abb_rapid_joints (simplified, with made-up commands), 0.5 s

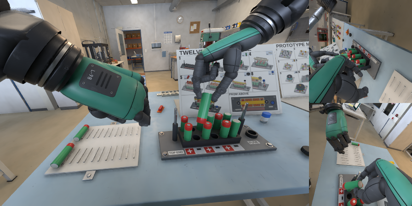R joints 126 43 -69 90 125 -84 -11, 515 -67 173, -19 13 -97, 30 95 7, 6, tips 15 32 124, 16 62 126, 6 45 63, -10 42 56, -22 42 51. L joints 128 61 -63 132 101 -74 -27, 452 95 138, 61 10 -78, 1 99 13, 15, tips 15 -25 124, 15 -68 126, 6 -43 74, -10 -40 66, -22 -39 59. Torso joints 76. Base. Head 9 4. Camera 267 13 271, 89 15 -43, 14 -99 -6
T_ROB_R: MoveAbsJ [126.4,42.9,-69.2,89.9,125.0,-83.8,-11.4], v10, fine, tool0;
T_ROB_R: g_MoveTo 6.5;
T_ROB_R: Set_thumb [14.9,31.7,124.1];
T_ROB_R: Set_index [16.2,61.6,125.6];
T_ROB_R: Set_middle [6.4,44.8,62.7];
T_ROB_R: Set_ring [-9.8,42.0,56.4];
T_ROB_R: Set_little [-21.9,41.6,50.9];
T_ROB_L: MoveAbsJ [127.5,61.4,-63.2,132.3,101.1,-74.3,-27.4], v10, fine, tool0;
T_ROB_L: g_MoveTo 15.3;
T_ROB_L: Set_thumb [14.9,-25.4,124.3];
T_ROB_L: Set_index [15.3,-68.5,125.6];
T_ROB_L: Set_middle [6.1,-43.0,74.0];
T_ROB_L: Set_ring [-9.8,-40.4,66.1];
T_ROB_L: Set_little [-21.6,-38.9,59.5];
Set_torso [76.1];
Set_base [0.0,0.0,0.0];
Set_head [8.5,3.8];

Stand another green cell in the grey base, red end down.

T_ROB_R: MoveAbsJ [131.4,48.9,-72.0,101.7,109.0,-80.5,-3.3], v100, fine, tool0;
T_ROB_R: g_MoveTo 0.0;
T_ROB_R: Set_thumb [17.1,49.1,118.3];
T_ROB_R: Set_index [18.5,44.7,119.7];
T_ROB_R: Set_middle [6.4,44.3,63.0];
T_ROB_R: Set_ring [-9.9,41.3,56.9];
T_ROB_R: Set_little [-21.4,41.1,51.3];
T_ROB_L: MoveAbsJ [117.6,85.1,-60.1,133.7,111.4,-71.5,-42.4], v300, fine, tool0;
T_ROB_L: g_MoveTo 13.9;
T_ROB_L: Set_thumb [14.9,-26.4,124.2];
T_ROB_L: Set_index [15.3,-67.3,125.4];
T_ROB_L: Set_middle [6.0,-43.1,74.4];
T_ROB_L: Set_ring [-9.8,-40.0,65.8];
T_ROB_L: Set_little [-21.4,-38.9,59.8];
Set_head [8.5,3.9];
